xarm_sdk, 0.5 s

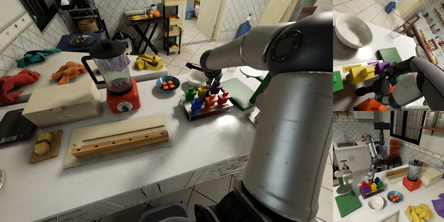R 544 -362 149, -1 -1 -100, 51 -86 0, 23, tips 9 18 104, 22 53 106, 5 55 105, -9 36 47. Base. Head -16 50. Camera 125 -24 563, 61 -18 -77, -28 -96 0
arm.set_servo_cartesian([544.2, -361.9, 148.7, 179.8, 0.8, 30.7])
arm.set_gripper_position(242)
arm.move_thumb(8.9, 18.0, 104.1)
arm.move_index(21.7, 52.7, 105.8)
arm.move_middle(5.2, 54.5, 105.4)
arm.move_ring(-8.6, 36.0, 47.2)
base.move(0.0, 0.0, 0.0)
head.move(-16.2, 50.4)

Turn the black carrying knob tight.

arm.set_servo_cartesian([545.3, -362.3, 148.4, 179.3, 0.2, 11.7])
arm.set_gripper_position(7)
arm.move_thumb(17.5, 31.1, 101.1)
arm.move_index(18.9, 42.6, 102.2)
arm.move_middle(4.8, 44.1, 100.9)
arm.move_ring(-8.6, 36.1, 47.1)
base.move(-0.1, 0.0, 0.0)
